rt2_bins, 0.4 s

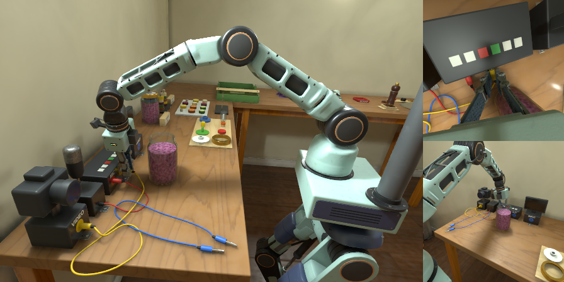R 667 67 47, 6 -26 -96, 14 -95 27, 12. Base. Camera 278 697 489, 15 -89 -42, -98 -19 6

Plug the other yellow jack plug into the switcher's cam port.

0 140 130 129 128 128 128 255 128 128 128
